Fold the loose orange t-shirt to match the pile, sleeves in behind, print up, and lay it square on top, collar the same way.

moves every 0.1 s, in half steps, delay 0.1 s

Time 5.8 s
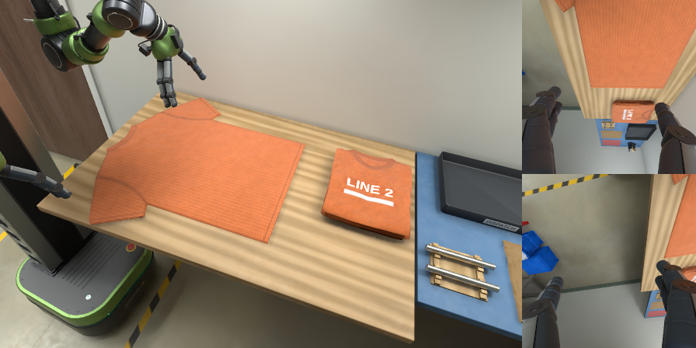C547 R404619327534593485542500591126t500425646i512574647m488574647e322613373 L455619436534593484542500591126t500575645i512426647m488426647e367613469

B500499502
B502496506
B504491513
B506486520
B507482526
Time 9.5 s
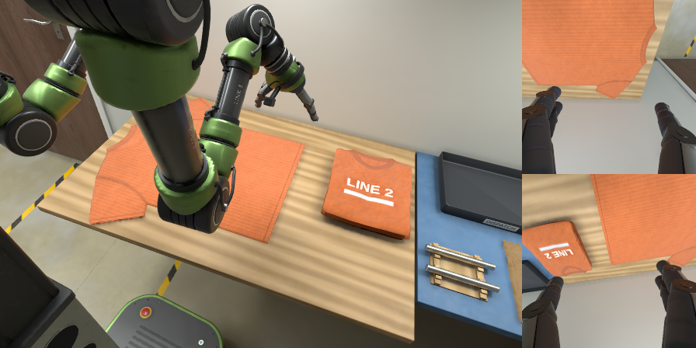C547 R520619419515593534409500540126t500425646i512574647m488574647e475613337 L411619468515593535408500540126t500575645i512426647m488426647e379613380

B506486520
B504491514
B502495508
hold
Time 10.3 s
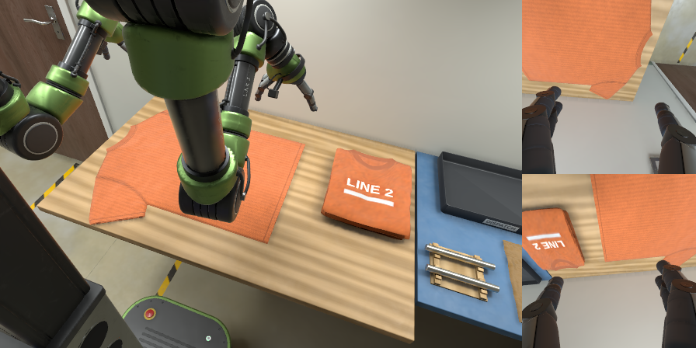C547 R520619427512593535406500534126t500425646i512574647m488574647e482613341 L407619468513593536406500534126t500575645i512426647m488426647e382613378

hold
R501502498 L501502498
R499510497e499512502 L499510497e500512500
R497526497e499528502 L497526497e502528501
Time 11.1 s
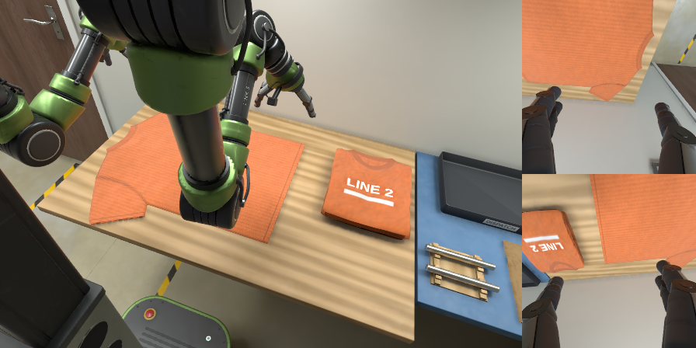C547 R520625427512593535406500534126t500425646i512574647m488574647e482619341 L407625468512593536406500534126t500575645i512426647m488426647e382619377

R501558498e500556500 L499558497e500556500
R499554497e501556503 L499554497e501556503
R499554497e501556503 L499556497e501556503
R499552497e501556503 L499554497e501556503
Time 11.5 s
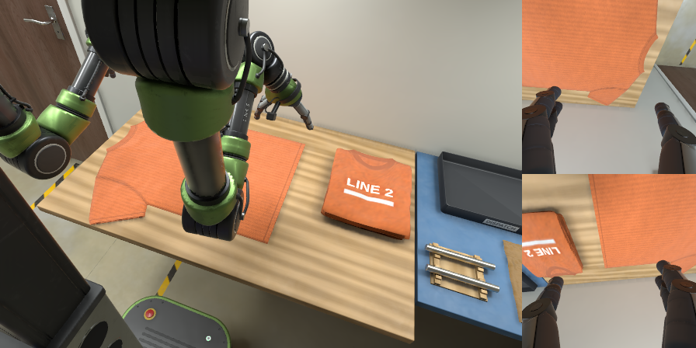C547 R521635427512593535406500534126t500425646i512574647m488574647e482628340 L408635468512593535406500534126t500575645i512426647m488426647e382628377

R499554497e501556503 L499554497e501556503
R499556497e501556503 L499554497e501556503
R499554497e501556503 L499552497e501556503
R499544497e501554507 L499544497e503554508
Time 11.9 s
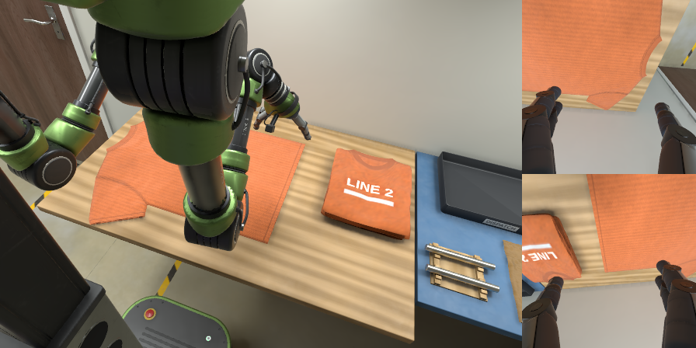C547 R520644427512593535406500534126t500425646i512574647m488574647e482637340 L408644468512593535406500534126t500575645i512426647m488426647e382637377

R499528497e503542510 L499528497e505542509
L500514500
hold
hold
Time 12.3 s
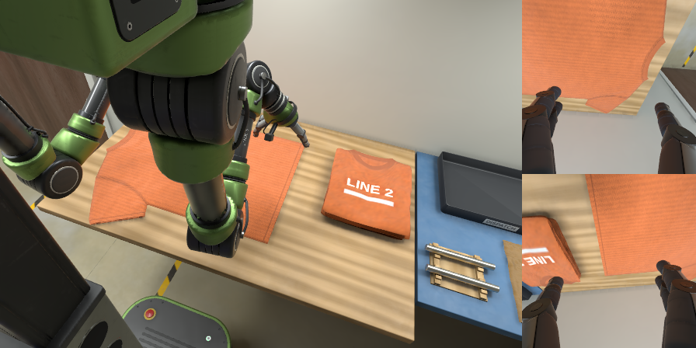C547 R520650427512593535406500534126t500425646i512574647m488574647e482644341 L408650468512593535406500534126t500575645i512426647m488426647e382644378

L499500497
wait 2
Rt500501500i500499500m500499500 L499500497t500499500i500501500m500501500
R499502497t500502501 L500504496t500498501i500502501m500502501
R498506495t500508503i500494502m500494502 L499506491t500492503i500506502m500506502
R497512492497500501500t500504500i500497500m500497500 L500514485497500501500t500496500i500503500m500503500
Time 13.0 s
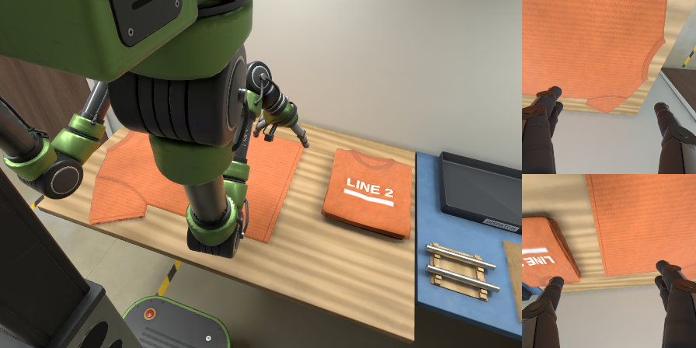C547 R520650427512593535406500534126t500426646i512573647m488573647e482644341 L408650468512593535406500534126t500574646i512427647m488427647e382644378

R494516489t500506502i500495502m500495502 L499520476496500500500t500494502i500505502m500505502
R491524484495500502500t500498498i500500499m500500499 L498530467494500500500t500501498i500500499m500500499
R489530478493500501500t500501498i500498499m500498499 L499538459494502500500t500499499i500502499m500502499
R487536473492498503500t500500498 L498546450491502501500
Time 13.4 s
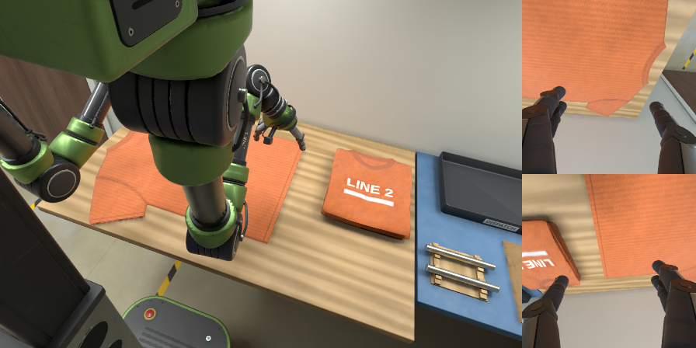C547 R520653425512593534406500534119t500432647i512568648m488568648e481645340 L408653465512593534406500534120t500568647i512432648m488432648e381645375

R486542471490498503500t500506499i500494499m500494499 L497552443490502503500t500494499i500505499m500505499
R485544468490498504500t500504500i500496500m500496500 L494554439488500502500t500497499i500503499m500503499
R485546468490500504500t500505500i500496500m500496500 L493554437488500502500t500494500i500507500m500507500
R484546465490500504500t500505500i500496500m500496500 L491552436488500502500t500496500
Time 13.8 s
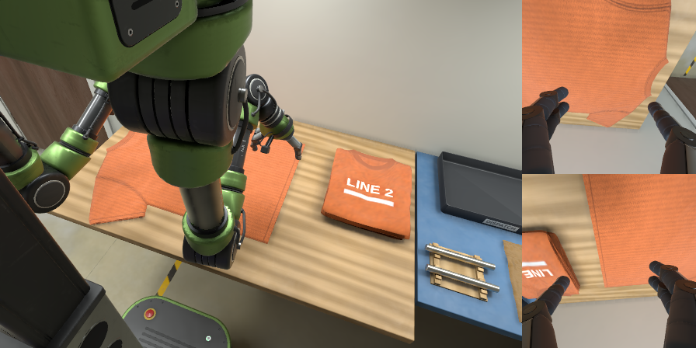C547 R518659421510595529406500533110t500436646i512563647m488563647e480645335 L407661456512595529406501534111t500564646i512436647m488436647e377646368

R484546464490500504500 L489550435488500502500t500495500i500505500m500505500
R484544464490500503500t500504500i500496500m500496500 L487550435490500503500t500496500i500504500m500504500
R485544462490500503500t500505500i500496500m500496500 L485548434490500503500t500496500i500504500m500504500
R483542461490500503500i500496500m500496500 L484546433490500503500t500496500i500505500m500505500
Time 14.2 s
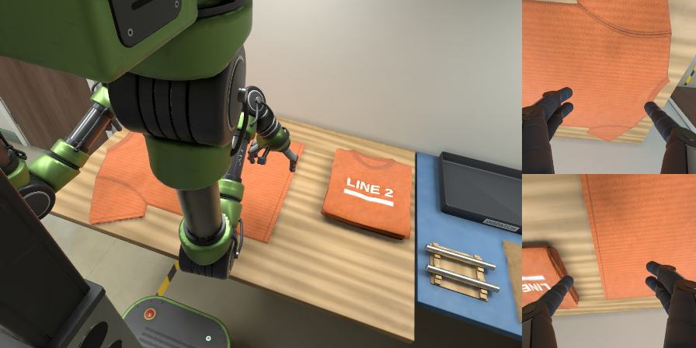C547 R515667416508597524406499533101t500441646i512559647m488559647e479646330 L406670446511597523406502534100t500559646i512442647m488442647e372646360

R484542459490500504500t500505500i500492500m500492500 L482546432488500502500t500496500i500505500m500505500
R484542459490500504500t500505500i500496500m500496500 L480544432488500502500t500496500i500505500m500505500
R484542459490500504500t500505500i500496500m500496500 L480542432488500504500t500496500i500505500m500505500
R484542459490498504500t500505500i500496500m500496500 L478540431490500504500t500496500i500505500m500505500
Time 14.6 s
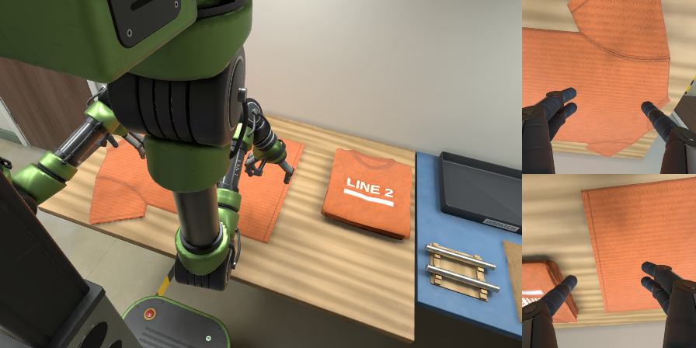C547 R513674409506598518406500533089t500446646i512553647m488553647e478646324 L403677436509598518406503534090t500555646i512447647m488447647e367645352

R485542457490498503500t500505500i500491500m500491500 L475538432490500504500t500492500i500505500m500505500
R485540455490500503500t500505500i500495500m500495500 L474536431490500504500t500495500i500505500m500505500
R484540453490500503500t500505500i500495500m500495500 L472536431490500504500t500495500i500505500m500505500
R484538453490500504500t500505500i500495500m500495500 L470534430490500504500t500495500i500505500m500505500
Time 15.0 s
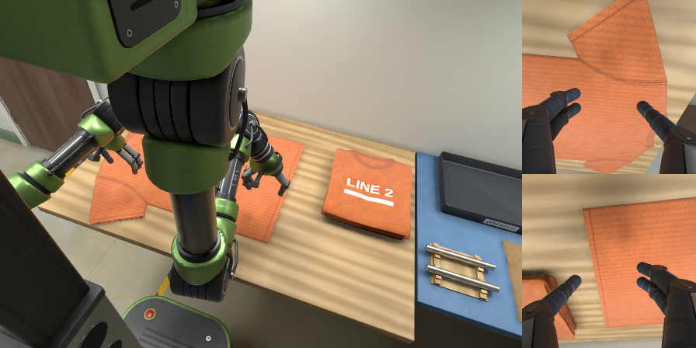C547 R510681403504599513405500533077t500452646i512546647m488546647e477645319 L400684425507599512406502534077t500548646i512453647m488453647e360643345

R484538453490500504500t500505500 L467532431491500505500i500505500m500505500
R486536454490500503500t500505500i500495500m500495500 L466530433491500505500t500495500i500505500m500505500
R484536453490500503500t500505500i500495500m500495500 L466528435491498505500t500495500i500505500m500505500
R485534455490500503500t500505500i500495500m500495500 L467524437491498505500t500495500i500505500m500505500
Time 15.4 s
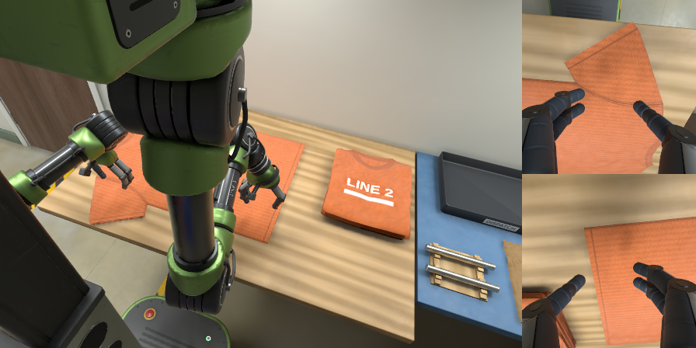C547 R508687395502600507406500533066t500458646i512541647m488541647e476645313 L395689414504600507406502534067t500543646i512459647m488459647e354640338

R487530458490500503500t500505500i500495500m500495500 L467522442491498505500t500495500i500505500m500505500
R491526464492500503500t500505500i500495500m500495500 L472516450491500505500t500495500i500505500m500505500
R492520471t500505500i500495500m500495500 L477514461t500495500i500505500m500505500
R496514479496500500500t500505500i500495500m500495500 L483508472495500502500t500495500i500505500m500505500
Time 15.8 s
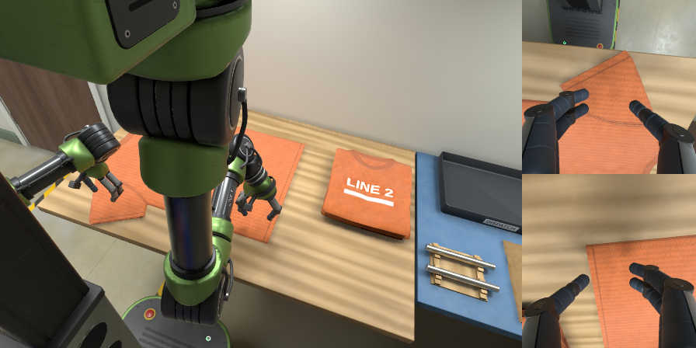C547 R506692389501600502405500533054t500464646i512536647m488536647e476644308 L389693404501600502406500533055t500537646i512465647m488465647e348637334

R497510486497500501500t500505500i500495500m500495500 L488506480t500495500i500505500m500505500
Rt500504499i500497499m500497499 Lt500495499i500504499m500504499
Rt500510497i500492498m500492498 Lt500488497i500509498m500509498
R499500497t500503500i500498500m500498500 Lt500497500i500502500m500502500
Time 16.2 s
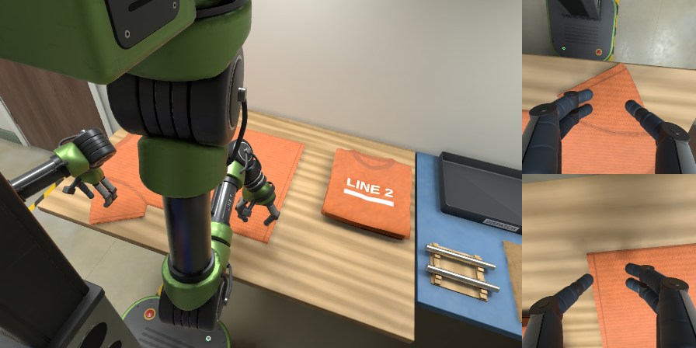C547 R505694386500600500405500533043t500470645i512530647m488530647e476644306 L387694400500600500406500533044t500531646i512470647m488470647e345635332

Rt500506499i500495499m500495499 Lt500502501
Rt500496502i500502501m500502501
Rt500496501
Rt500495501 Li500499500m500499500
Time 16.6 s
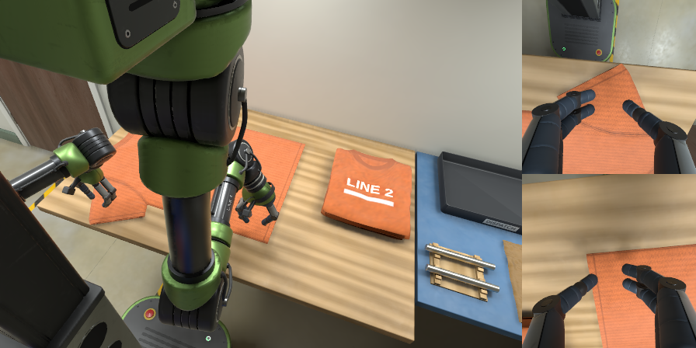C547 R505694386500600500406500533034t500475645i512526646m488526646e476644306 L387694400500600500406500533039t500529645i512473646m488473646e345635332

hold
L500500500
R502500501
hold
L500500500
hold
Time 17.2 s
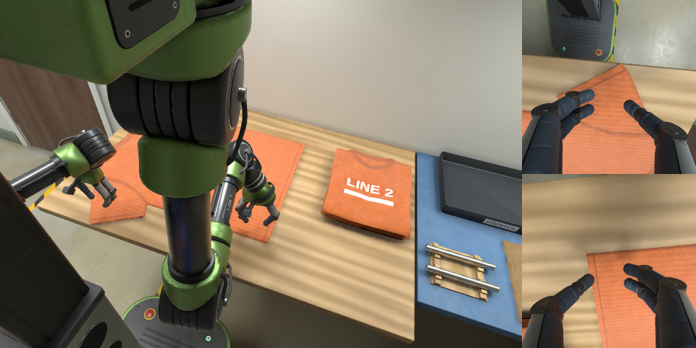C547 R505694386500600500405500533041t500471646i512528647m488528647e476644306 L387694400500600500406500533041t500530646i512472646m488472646e345635332

hold
R500504500 L500504500
R500510500 L498510499
R500522500 L497522501
R501532498 L497532501
R501538498 L496538500
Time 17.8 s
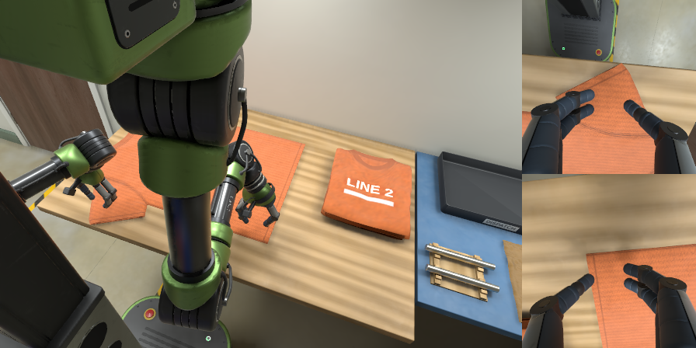C547 R505696386500600500406500533041t500471646i512528647m488528647e476644307 L387696401500600500406500533041t500530646i512472646m488472646e345635331

R501542498 L496542500
R500542500 L496542500
R500542500 L496542500
R500534500 L497534501
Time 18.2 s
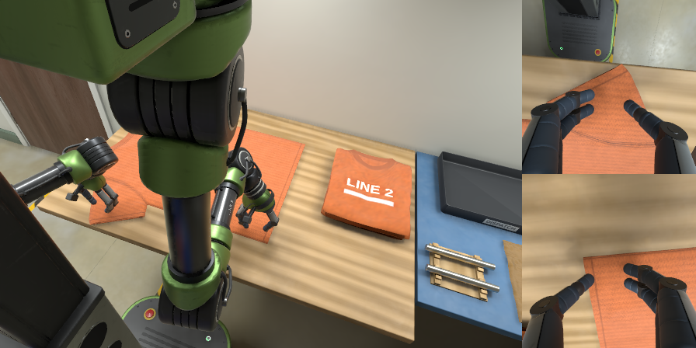C547 R505702386500600500405500533041t500471646i512528647m488528647e476644306 L386702401500600500406500533041t500530646i512472646m488472646e346635331

R500524500 L498524499
R500514500 L498514499
hold
hold
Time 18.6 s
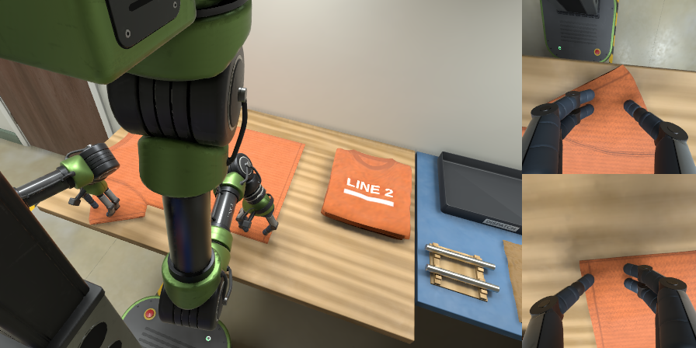C547 R505707386500600500406500533041t500471646i512528647m488528647e476644307 L386707401500600500406500533041t500530646i512472646m488472646e347636331

hold
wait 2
R501502498 L501502498
R501504498 L501504498
R501506498 L500506500
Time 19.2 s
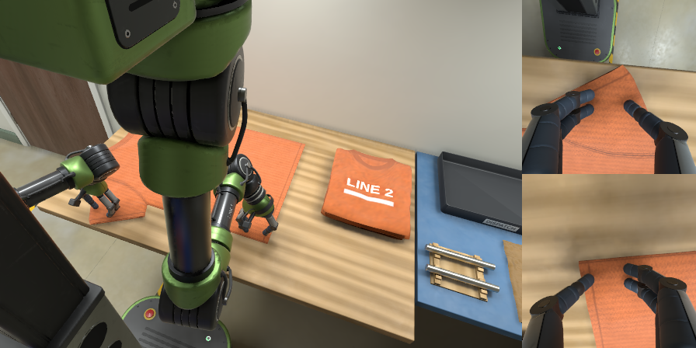C547 R505707386500600500406500533041t500471646i512528647m488528647e476644307 L386707401500600500406500533041t500530646i512472646m488472646e347636331

R500506500 L500508500
R500506500
R500506500 L500506500
R498506499 L500506500
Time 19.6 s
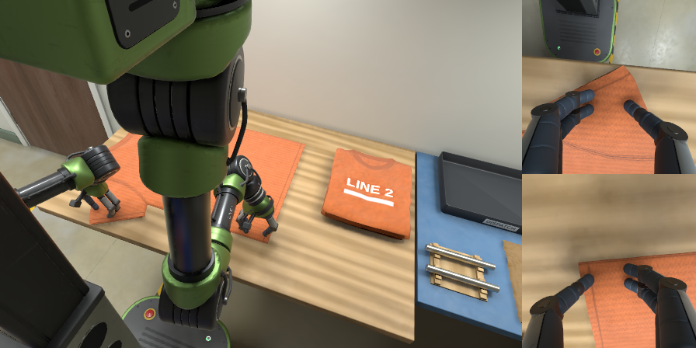C547 R505708386500600500406500533041t500471646i512528647m488528647e476644307 L386709401500600500406500533041t500530646i512472646m488472646e347636332

R498508499 L501506498
L501506498
R501506498 L501506498
hold
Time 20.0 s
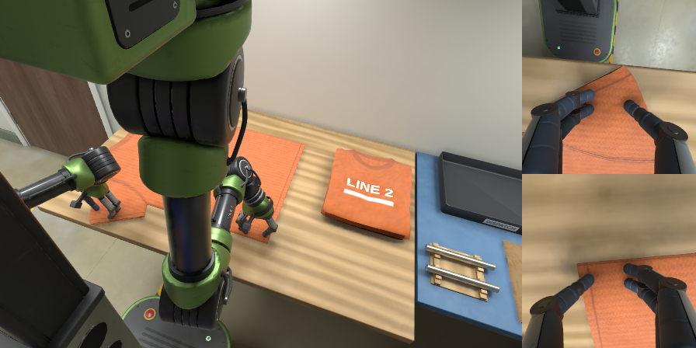C547 R505710386500600500405500533041t500471646i512528647m488528647e476644307 L386710401500600500406500533041t500530646i512472646m488472646e347636332

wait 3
R500502500 L498502499
hold
R500504500 L498504499
hold
R500504500
L500504500499500502500
R500504500499500497500
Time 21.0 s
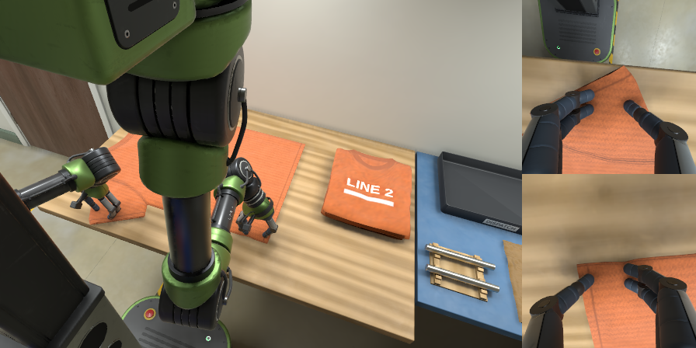C547 R505710386500600500405499533041t500470646i512528647m488529646e476644307 L386710401500600500406500533041t500529645i512471646m488472646e347636332

hold
L500504500500500500500
Lm500500501
Li500500501
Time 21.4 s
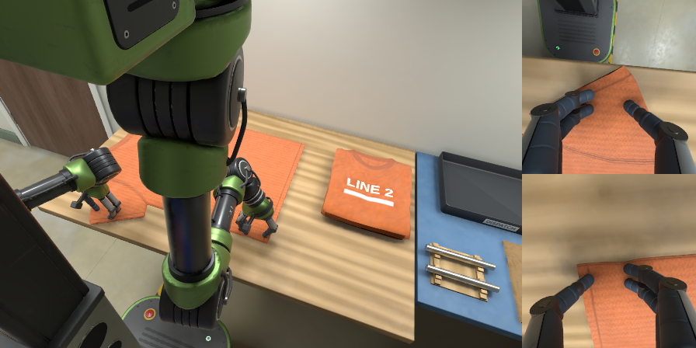C547 R505710386500600500405500533041t500470646i512528646m488529646e476644307 L386710401500600500406500533041t500529645i512471646m488471646e347636332

hold
R498504499t500505499i500497500m500497500 Lt500495499i500503500m500503500
Rt500510498i500493499m500493499 Lt500490497i500507498m500507498
R497504501t500517495i500487497m500487497 Lt500483495i500512497m500512497
R497504501t500521492i500483495m500483495 Lt500481493i500516495m500516495
R496504500t500515494i500486496m500486496 Lt500486495i500513497m500513497
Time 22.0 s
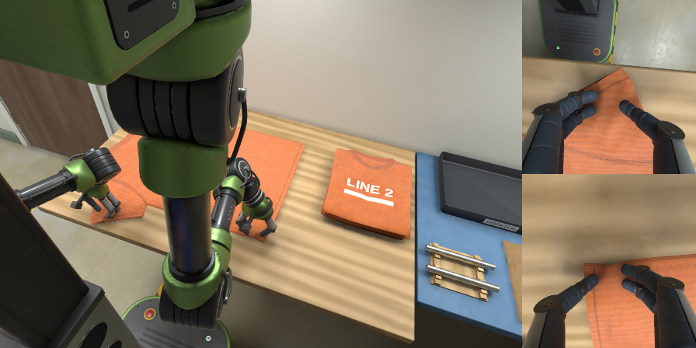C547 R505710386500600500405500533026t500480643i512523645m488523645e476644307 L386710401500600500406500533026t500520643i512477645m488477645e347636332

R496502500500500500500t500507499i500492499m500492499 L501502498t500493499
Rt500499503i500498501m500498501 Lt500499502i500503501m500503501
R496502500t500497503m500500502 L499504497t500503503i500499502m500500502
R496504500t500497503i500500502m500501502 Lt500504503i500498502m500498502
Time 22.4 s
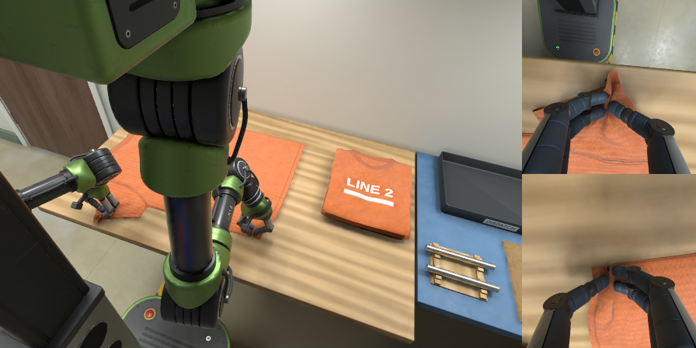C547 R504711386500600500405501533003t500492640i512512643m488512643e476644307 L386711401500600500406500533001t500507640i512489643m488489643e347636332

R496506500t500497502i500501501 L498506499t500504503i500498502
R496506500t500497502i500502502m500503502 Lt500504503i500497502m500497502
R496506500t500495503i500505503m500505503 Lt500507504i500494503m500494503
R496504500t500494503m500506503 Lt500504502i500497502m500497502
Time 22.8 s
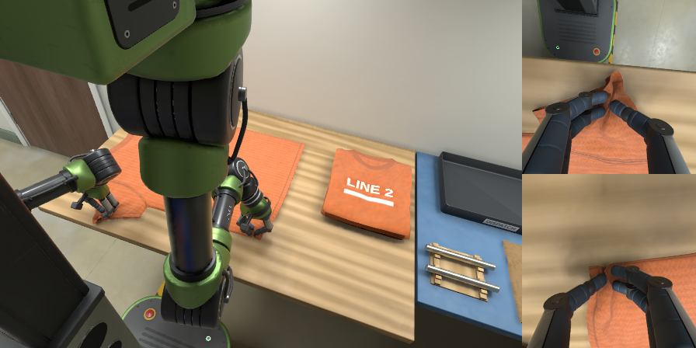C547 R504711386501600500405500533005t500489643i512511644m488511644e476644308 L386711401500600500406500533003t500509642i512489644m488489644e347636332

R496506500 L500506500t500500501i500500501m500501501
R496506500t500502500i500500501m500500501 L500506500t500495498i500504499m500505499
R496506500t500508497i500496499m500496499 L500504500t500492497i500506498m500507498
R495506502t500515494i500491497m500491497 Lt500489495i500509497m500510497
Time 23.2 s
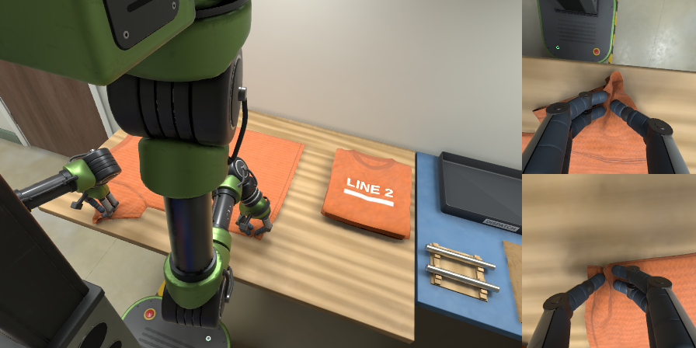C547 R503710387501600500405501533009t500486645i512512645m488512645e476644308 L386711401500600500406500533003t500509643i512489644m488489645e347636332

R496504500t500517491i500488495m500488495 Lt500489495i500510497m500510497
R496504500t500515492i500487495m500488495 Lt500488494i500511496m500511496
R496504500t500515492m500488495 L499504497t500489494i500510496m500511495
R496504500i500487495 Lt500489494i500510496m500511495
